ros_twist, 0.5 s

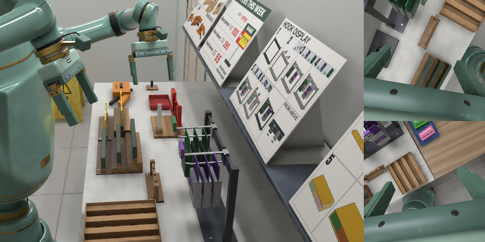R 383 -249 454, 42 1 -91, 1 -100 -1, 110. L 435 222 360, 20 -28 -94, -85 -52 -2, 110. Base. Camera 731 -1087 856, -13 89 -43, 98 17 4

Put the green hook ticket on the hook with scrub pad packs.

right_twist: {linear: {x: 0.000, y: 0.000, z: 0.000}, angular: {x: 0.00, y: 0.00, z: 0.00}}
right_gripper: {position: 0.110}
left_twist: {linear: {x: -0.116, y: 0.147, z: 0.040}, angular: {x: -0.02, y: 0.01, z: 0.33}}
left_gripper: {position: 0.110}
cmd_vel: {linear: {x: 0.000, y: 0.000}, angular: {z: 0.000}}
